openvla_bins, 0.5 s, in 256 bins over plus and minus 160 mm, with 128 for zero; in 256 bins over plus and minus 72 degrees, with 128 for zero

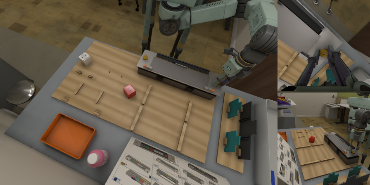R 376 -51 607, -4 43 90, 95 -26 17, 24. Base. Camera 624, 4 -42 -90

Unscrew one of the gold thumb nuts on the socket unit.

128 127 128 132 83 32 44 128 128 128
